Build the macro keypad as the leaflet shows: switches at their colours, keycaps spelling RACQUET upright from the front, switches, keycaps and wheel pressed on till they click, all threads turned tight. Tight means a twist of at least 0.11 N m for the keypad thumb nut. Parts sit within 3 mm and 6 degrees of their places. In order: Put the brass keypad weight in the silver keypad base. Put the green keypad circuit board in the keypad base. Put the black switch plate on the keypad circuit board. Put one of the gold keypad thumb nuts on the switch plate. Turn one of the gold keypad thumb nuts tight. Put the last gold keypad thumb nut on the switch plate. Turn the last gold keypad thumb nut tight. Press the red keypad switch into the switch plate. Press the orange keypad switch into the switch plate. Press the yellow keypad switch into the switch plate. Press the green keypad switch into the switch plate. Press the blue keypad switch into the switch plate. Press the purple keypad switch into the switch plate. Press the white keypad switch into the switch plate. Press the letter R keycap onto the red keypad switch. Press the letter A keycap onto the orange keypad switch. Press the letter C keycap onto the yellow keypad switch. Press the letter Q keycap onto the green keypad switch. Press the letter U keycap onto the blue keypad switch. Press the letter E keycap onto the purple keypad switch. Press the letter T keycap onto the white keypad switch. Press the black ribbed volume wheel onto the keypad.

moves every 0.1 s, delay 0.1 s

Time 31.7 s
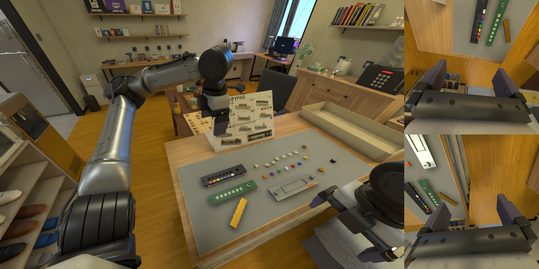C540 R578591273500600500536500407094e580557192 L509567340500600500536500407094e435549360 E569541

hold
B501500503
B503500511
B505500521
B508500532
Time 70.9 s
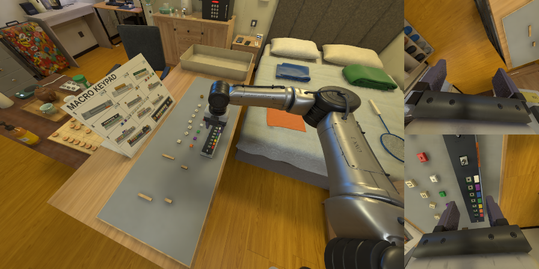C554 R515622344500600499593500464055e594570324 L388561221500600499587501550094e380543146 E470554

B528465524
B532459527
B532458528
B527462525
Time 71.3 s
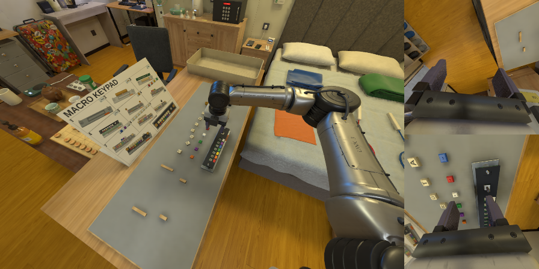C554 R515621345500600500593500464055e594570323 L388561221500600500587500550094e380543145 E470554

B519471519
B510485510
hold
hold
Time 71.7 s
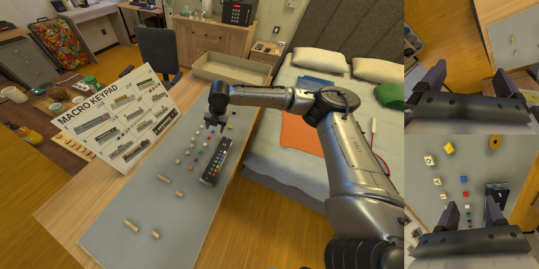C554 R515621345500600500593500464055e594570323 L388561221500600500587500550094e380543145 E470554

hold
hold
hold
hold
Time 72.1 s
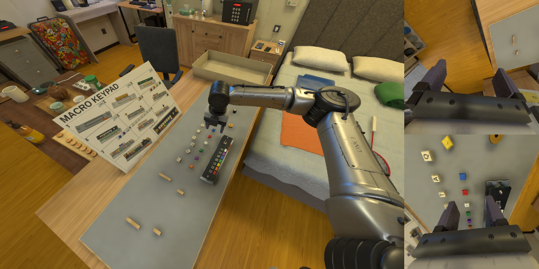C554 R515621345500600500593500464055e594570323 L388561221500600500587500550094e380543145 E470554

hold
hold
hold
R505501504500490500476
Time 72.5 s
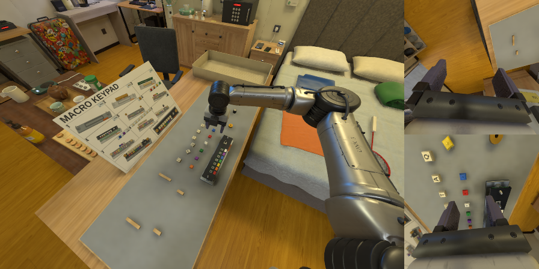C554 R515621345500600500593500464055e594570323 L388561221500600500587500550094e380543145 E470554

R511502507500479500500
R518502511500469500500
R522503514500460500500
R524504516500455500500
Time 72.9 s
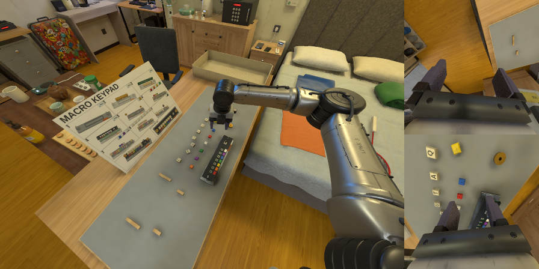C554 R522622349500600499600500509047e599571321 L388561221500600500587500550094e380543145 E470554

R524505517500453500500e516498494
R524506517501453500500
R524508517501453500500
R520511513500458500500
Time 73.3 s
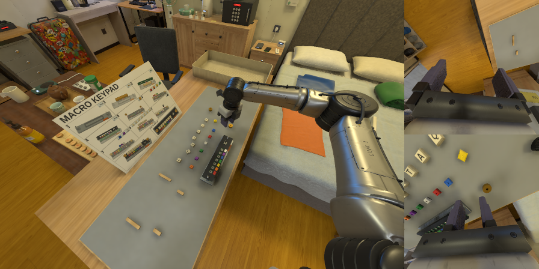C554 R533625357500600500569500572031e605572319 L388561221500600500587500550094e380543145 E470554

R516512510500465500500
R511513507501476500500
R507512505501486500500
R504508503
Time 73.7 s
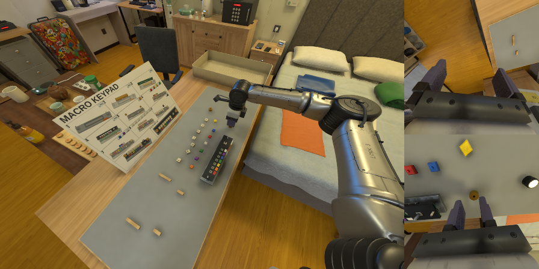C554 R538631360499600500537500593031e608574318 L388561221500600500587500550094e380543145 E470554

R502504501
hold
R500500500
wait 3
R498506501499500499500
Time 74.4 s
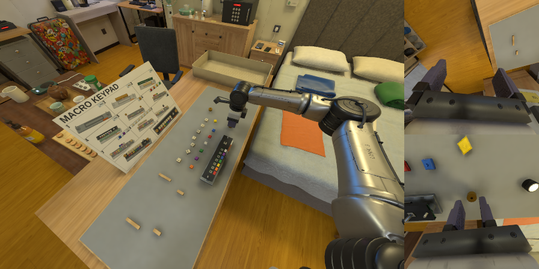C554 R539632361500600500536500593031e608574318 L388561221500600500587500550094e380543145 E470554

R496512503
R496515502
R499513501e496501502
R501509500
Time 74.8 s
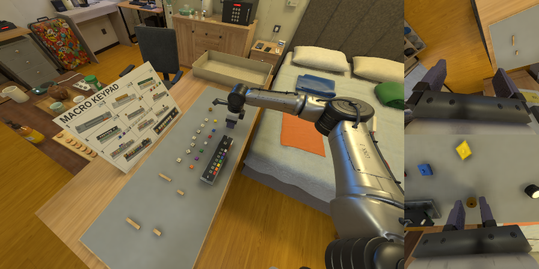C554 R538637361501600499536501593031e605576319 L388561221500600500587500550094e380543145 E470554

R500503500
R500501500
hold
R500500500500500500492
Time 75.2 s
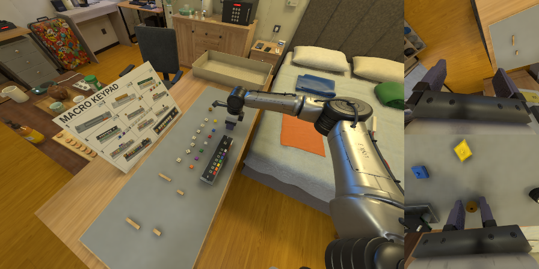C554 R538638362500600499536500593031e605576319 L388561221500600500587500550094e380543145 E470554

hold
hold
R500500500500500500492
hold
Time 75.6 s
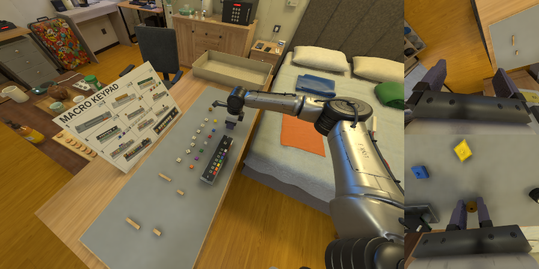C554 R538638362500600499536500593021e605576319 L388561221500600500587500550094e380543145 E470554

R500500500500500500492
hold
R500500500500500500492
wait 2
R500489500
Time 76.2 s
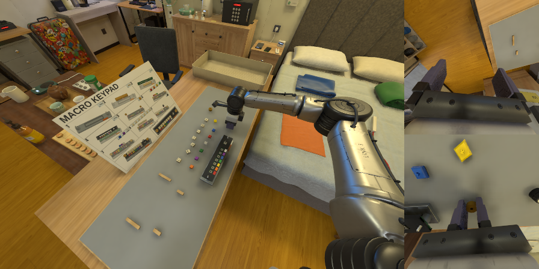C554 R538638362500600499536500593020e605576319 L388561221500600500587500550094e380543145 E470554

R500478500500498500500
R500479500500492500500
R500485500500484500500
R500487499500472500500
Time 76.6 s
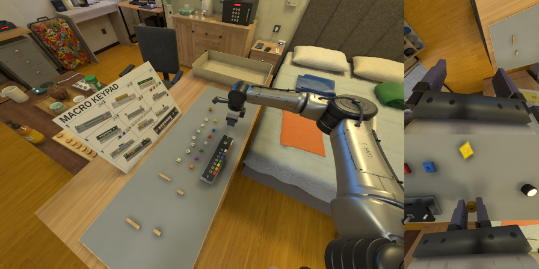C554 R538631361500600500528500596020e606573318 L388561221500600500587500550094e380543145 E470554

R499487499500463500500
R499487496500458500500e501493500
R498488492500455500500e502494499
R497491489500454500500e503496499
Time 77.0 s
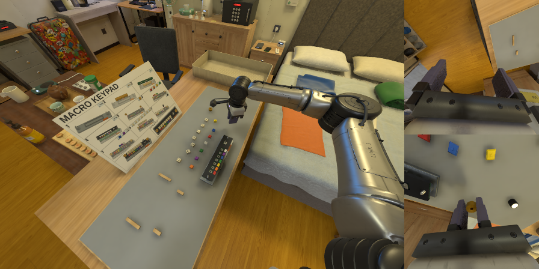C554 R537625360501600500471500596020e607571318 L388561221500600500587500550094e380543145 E470554

R496495487499455500500e503497499
R496497485499455500500e503498499
R496499485499454500500
R496500485500454500500
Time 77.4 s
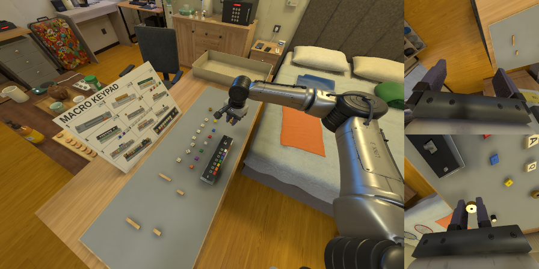C554 R536623354501600500416501555020e608570318 L388561221500600500587500550094e380543145 E470554

R495501485500454500500
R495501485499454500500
R496500484499454501500e501498500
R496500485500455501500e502497499
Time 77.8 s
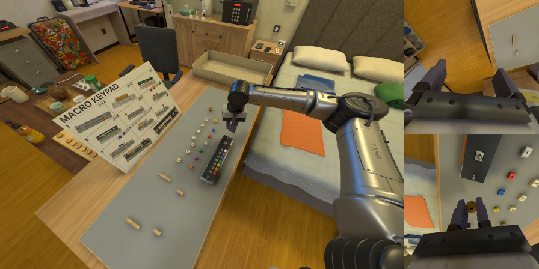C554 R534623347501600499401501487020e609571317 L388561221500600500587500550094e380543145 E470554

R496500485500456500500e501499499
R496500486499459500500e501500500
R496500488499464500500e501499500
R498500490500474500500
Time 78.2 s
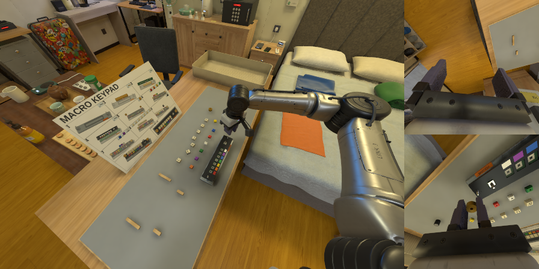C554 R532623341501600499429500430020e609570317 L388561221500600500587500550094e380543145 E470554

R498500492500484500500
R499500495500493500500
R499500497
hold
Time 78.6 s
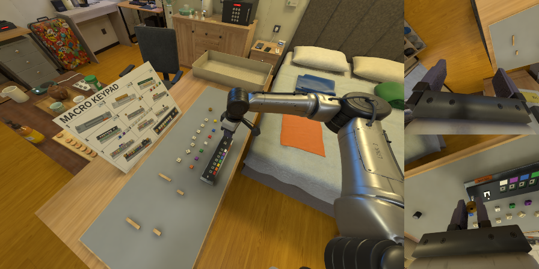C554 R531623338501600500445500416020e609571317 L388561221500600500587500550094e380543145 E470554

hold
hold
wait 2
R499505500500500501500
R498510501
